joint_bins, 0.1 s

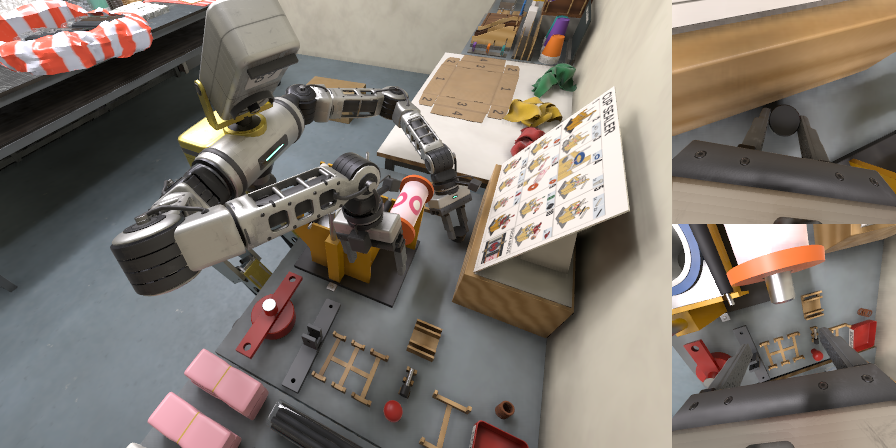R joints 128 39 -111 107 108 -80 -27, 443 -148 222, 21 1 -98, 98 0 21, 94. L joints 75 48 -84 96 68 -52 20, 569 167 44, 50 -31 -81, -52 -85 0, 39. Torso joints 257. Base. Camera 565 -502 749, -34 58 -74, 89 46 -5

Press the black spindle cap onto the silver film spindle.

128 128 128 128 128 128 128 219 132 126 131 125 143 124 107 66 128 128 128 128
